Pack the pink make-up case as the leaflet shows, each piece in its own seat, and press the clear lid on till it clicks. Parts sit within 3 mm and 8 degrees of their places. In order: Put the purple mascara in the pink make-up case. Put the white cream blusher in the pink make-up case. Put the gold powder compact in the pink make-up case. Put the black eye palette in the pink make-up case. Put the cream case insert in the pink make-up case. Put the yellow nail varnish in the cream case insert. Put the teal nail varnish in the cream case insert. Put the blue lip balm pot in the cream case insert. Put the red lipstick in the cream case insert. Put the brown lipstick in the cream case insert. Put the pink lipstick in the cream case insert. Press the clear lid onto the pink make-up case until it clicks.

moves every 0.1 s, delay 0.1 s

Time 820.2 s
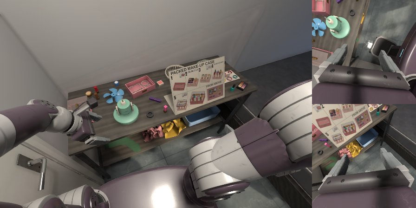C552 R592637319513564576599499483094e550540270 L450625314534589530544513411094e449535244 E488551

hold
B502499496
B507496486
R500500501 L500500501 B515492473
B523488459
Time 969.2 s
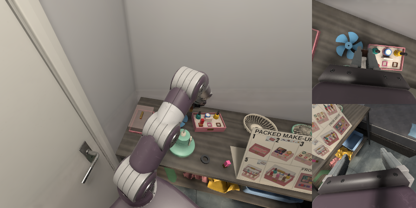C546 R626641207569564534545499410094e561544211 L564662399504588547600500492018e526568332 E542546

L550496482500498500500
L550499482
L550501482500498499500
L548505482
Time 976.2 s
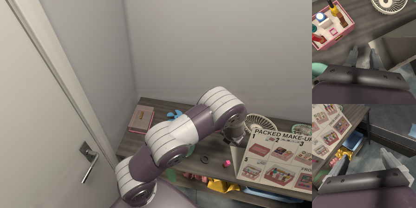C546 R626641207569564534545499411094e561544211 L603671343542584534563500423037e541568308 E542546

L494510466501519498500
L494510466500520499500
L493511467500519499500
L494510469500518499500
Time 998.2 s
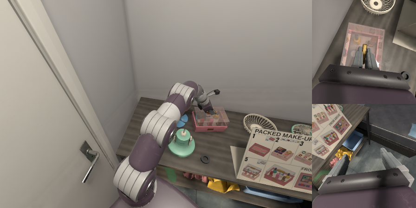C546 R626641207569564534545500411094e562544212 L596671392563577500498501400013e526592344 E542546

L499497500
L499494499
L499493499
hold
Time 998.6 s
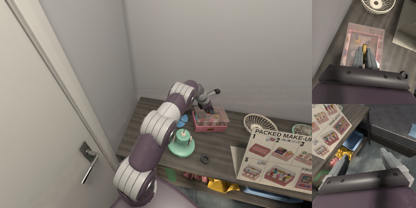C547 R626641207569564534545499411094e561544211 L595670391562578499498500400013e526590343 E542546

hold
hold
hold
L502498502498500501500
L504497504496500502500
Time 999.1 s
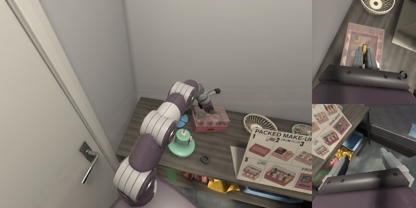C546 R626641207569564534545499411094e561544211 L595670391562578499498500400013e526590343 E542546

L503500503497500502500
L501503501
L499502499
L498500499
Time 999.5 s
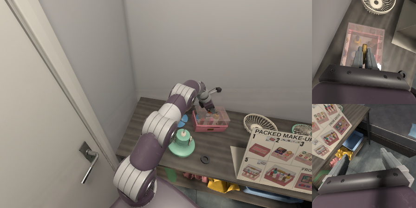C547 R626641206569564534545499411094e561544211 L596670392560580496498497400013e527593344 E542546

L497499498
L496500496
L496501496501500499500
L496502497502500499500
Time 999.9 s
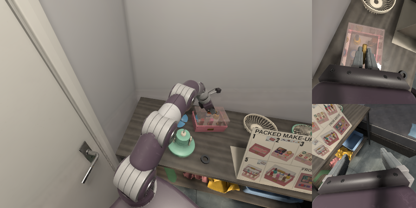C546 R626641207569564534545499410094e561544211 L596671392560580496498497400013e527593344 E542546

L497502497502500499500
L497503497502501500500
L498503497
L498503498
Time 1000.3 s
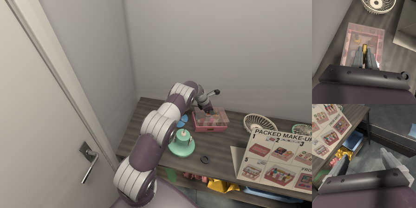C546 R626641207569564534545499411094e561544211 L595672391563578499498501400013e526592343 E542546

L498503498500500501500
hold
hold
L498505498
L498507498
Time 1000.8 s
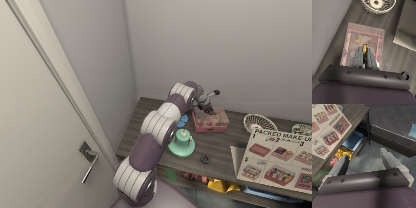C546 R626641207569564534545499411094e562544211 L595672391563578499498501400013e526592344 E542546

L498509498
L498510498
L498510498
L497509497
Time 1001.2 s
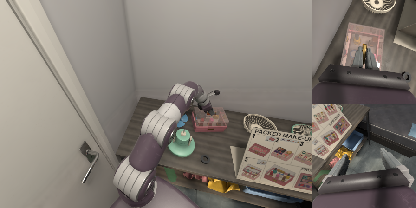C546 R626641207569564534545499411094e562544211 L596673392563578499498501400013e526593344 E542546

L497505497
L497500497
L497496497
L498493497
L498492497
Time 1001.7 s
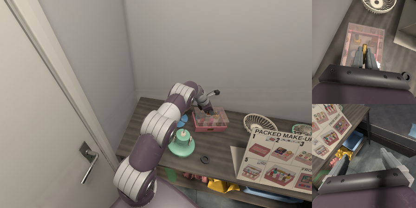C547 R626641206569564534545499411094e561544210 L595672391563578499498501400013e525592343 E542546

hold
hold
hold
L498495500
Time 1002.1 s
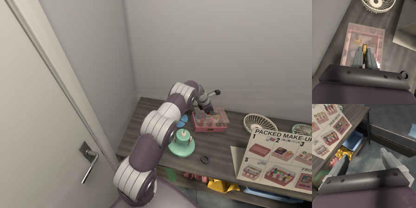C547 R626641206569564534545499410094e561544211 L595672391562579499498500400013e526591343 E542546

hold
hold
hold
L499499499
L499502499
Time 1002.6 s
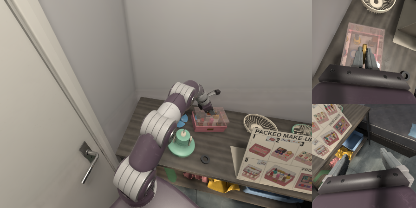C547 R626641206569564534545499411094e561544210 L595671391562579499498501400013e526591343 E542546

hold
L499500499500500499523
hold
L499499499
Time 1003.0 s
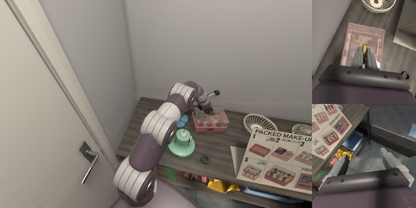C547 R626641206569564534545499411094e562544211 L595673391562578499498501400013e526592343 E542546

hold
L499499499500500501524
L499490499
L499478499500500500500
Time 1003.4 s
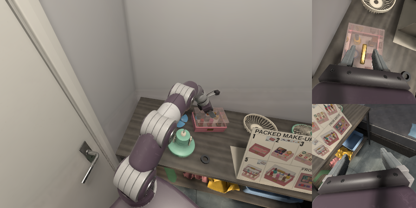C546 R626641207569564534545499411094e562544211 L595672391562578499498501400060e526592343 E542546

L497465496
L494459490
L487462480
L481469470
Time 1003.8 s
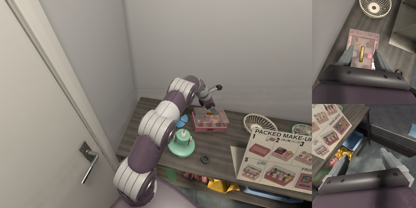C547 R626641207569564534545499411094e561544211 L594660389562578499498501400060e524582340 E542546

L477476464
L476481463
L478485466
L481487471
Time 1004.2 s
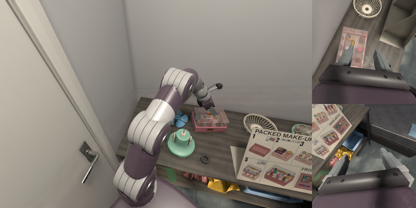C546 R626641207569564534545499410094e562544211 L585650377563578500498501400060e517567330 E542546

L485490477
L488493483
L493496490
hold
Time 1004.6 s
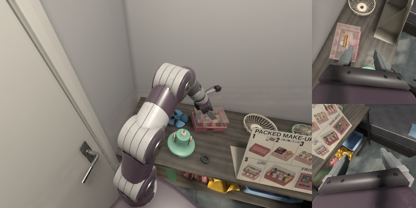C546 R626641207569564534545499410094e562544211 L579645367563578500498501400060e512559322 E542546

hold
hold
hold
hold
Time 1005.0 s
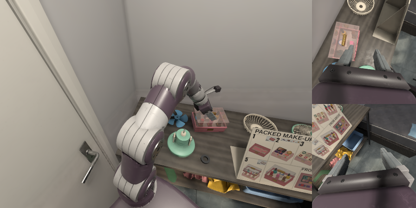C546 R626641207569564534545499411094e562544211 L578645366562578499498501400060e512559322 E542546

hold
hold
hold
hold
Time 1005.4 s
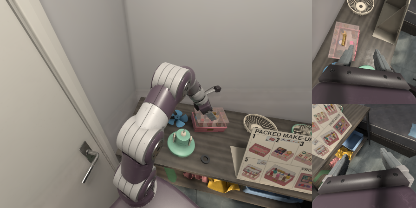C546 R626641207569564534545499411094e562544211 L578645366562578499498501400060e512559322 E542546

hold
hold
hold
hold
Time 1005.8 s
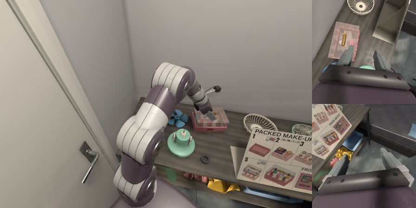C546 R626641207569564534545499411094e562544211 L578645366562578499498501400060e512559322 E542546

done
